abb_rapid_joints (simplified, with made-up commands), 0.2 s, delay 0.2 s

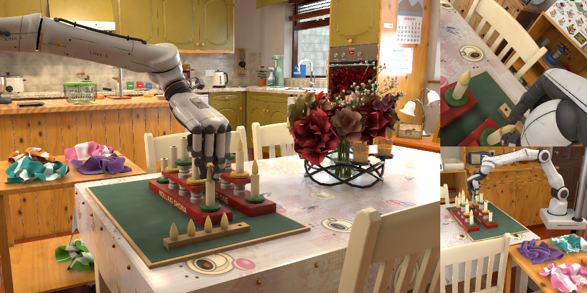R joints -17 28 75 -57 75 55, 753 97 900, 0 1 -100, 68 -73 -1, 2, tips 20 48 177, 25 80 178, 9 64 99, -14 59 88, -31 58 80. Torso joints 333. Camera 695 -863 1136, 8 98 -18, 100 -9 -1
MoveAbsJ [-16.7,28.3,74.6,-57.1,74.9,55.3], v10, fine, tool0;
g_MoveTo 2.3;
Set_thumb [19.9,48.4,177.0];
Set_index [24.8,80.4,178.5];
Set_middle [9.5,63.6,99.3];
Set_ring [-13.8,58.8,88.3];
Set_little [-31.1,57.6,79.6];
Set_torso [333.1];

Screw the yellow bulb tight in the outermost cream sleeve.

MoveAbsJ [-16.7,28.3,74.4,-57.1,75.0,55.2], v10, fine, tool0;
g_MoveTo 8.6;
Set_thumb [23.3,44.0,176.6];
Set_index [22.5,85.7,178.5];
Set_middle [9.4,63.5,98.8];
Set_little [-30.6,57.7,79.2];
